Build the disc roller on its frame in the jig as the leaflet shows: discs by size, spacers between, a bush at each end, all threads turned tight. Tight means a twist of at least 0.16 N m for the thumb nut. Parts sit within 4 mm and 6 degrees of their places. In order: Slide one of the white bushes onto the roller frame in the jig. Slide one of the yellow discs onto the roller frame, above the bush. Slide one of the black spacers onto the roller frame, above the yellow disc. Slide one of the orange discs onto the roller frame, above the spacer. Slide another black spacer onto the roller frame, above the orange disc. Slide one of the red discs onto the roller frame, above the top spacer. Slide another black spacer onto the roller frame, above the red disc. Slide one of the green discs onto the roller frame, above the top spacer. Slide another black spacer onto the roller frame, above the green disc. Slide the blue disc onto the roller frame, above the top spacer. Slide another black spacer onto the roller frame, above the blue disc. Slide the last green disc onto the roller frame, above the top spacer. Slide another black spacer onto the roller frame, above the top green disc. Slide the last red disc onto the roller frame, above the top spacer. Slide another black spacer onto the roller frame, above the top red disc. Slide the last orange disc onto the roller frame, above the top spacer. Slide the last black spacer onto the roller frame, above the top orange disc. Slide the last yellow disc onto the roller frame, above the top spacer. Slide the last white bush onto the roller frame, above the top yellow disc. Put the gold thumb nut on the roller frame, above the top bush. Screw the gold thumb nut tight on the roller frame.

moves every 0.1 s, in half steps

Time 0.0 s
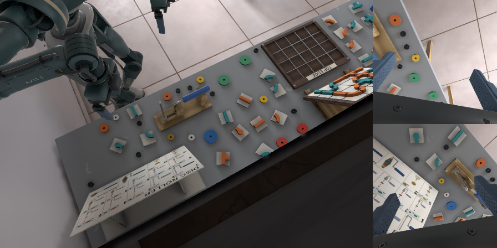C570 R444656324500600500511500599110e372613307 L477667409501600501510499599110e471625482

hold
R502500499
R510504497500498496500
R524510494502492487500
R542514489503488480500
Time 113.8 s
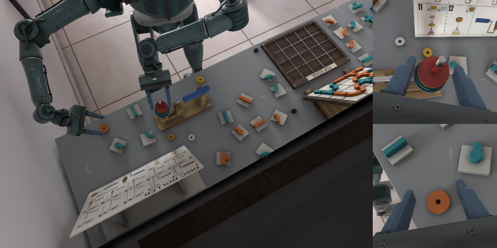C570 R408732330571570503505500400061e353675399 L472705339515571431402500479055e535651397

L516480552500518500500
L535488561500530500487
L552496563500536500500
L559502559500538500500
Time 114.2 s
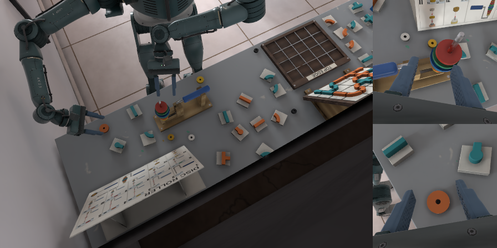C570 R408732330571570503505500400061e353675400 L479702351502570429400500498043e550646402

L562508558500538500500
L567512557500540500500e615508563
L567514557502540499500e612514574
L568514556502538499500e609518587
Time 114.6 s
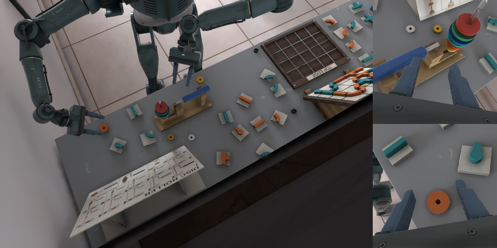C570 R408732330571570503505500400061e353675399 L492704363482570431403500526042e574648414

L570518556500538500500e606524602
L572518555500538500500
L573520556502538499500
L572522555502538499500
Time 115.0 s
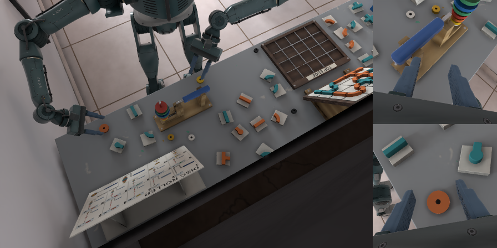C570 R408732330571570503505500400061e353675400 L507708375464571439414500551042e594654437

L571524553500538500500
L568522552500536500500
L568522552500534500500
L566522548500534500500
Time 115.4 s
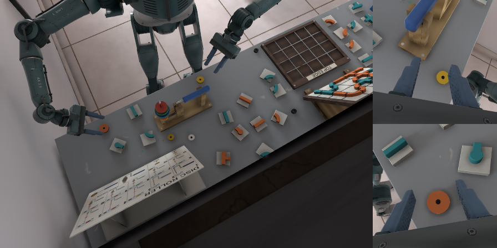C570 R408732330571570503505500400061e353675400 L522713386449571451430499572042e604663464

L570526551499536498500
L576528557499538498500
L578528563499540498500
L578530565502542499500
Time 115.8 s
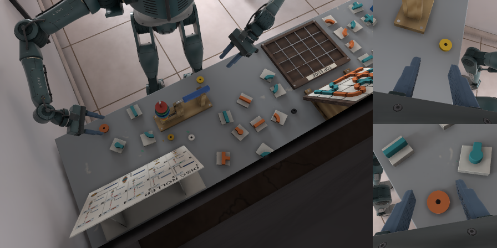C570 R408732330571570503505500400061e353675400 L537719398438570465451500587042e603673484

L579532567502542499500
L581532568501542497500
L581532568501540497500
L584532569501540497500
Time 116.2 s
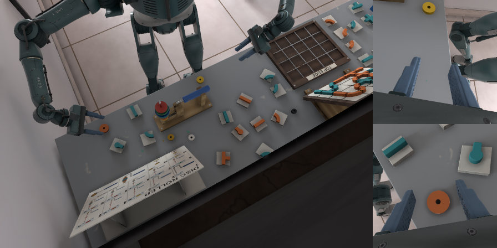C570 R408732330571570503505500400061e353675400 L553725412431570483477501597042e601677494

L584532569502540499500
L580530566502540499500e497506504
L572528559501536497500
L559522548503530496500
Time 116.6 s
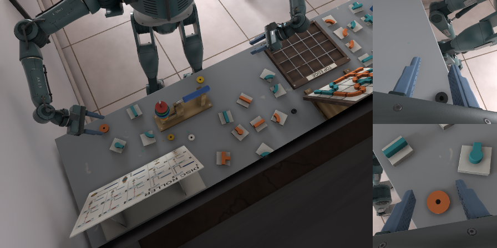C570 R408732330571570503505500400061e353675400 L570731425428570501503501600042e600678497

L540516533504520498500
L519508515
L505504504501504497500
L500500500
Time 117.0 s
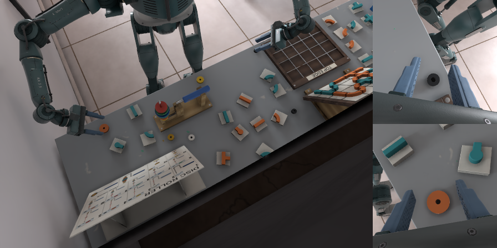C570 R408732330571570503505500400061e353675400 L575733429429570508512500599042e600677496

hold
L503508501
L505522504
L506534506
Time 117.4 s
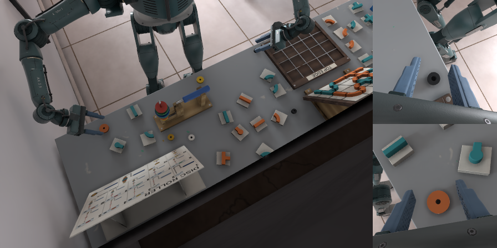C570 R408732330571570503505500400061e353675400 L575735430430571509513500599042e600677496

L506538506
L504534503500500500493
L501528502
L500516500
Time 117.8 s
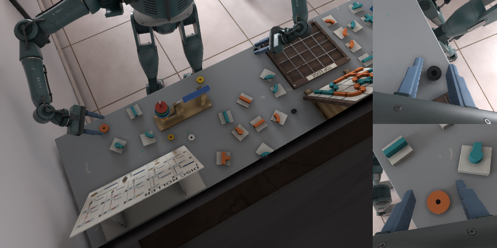C570 R408732330571570503505500400061e353675400 L576742430430570509513500599035e601676494

L500508500
hold
hold
L500502500500500500475
hold
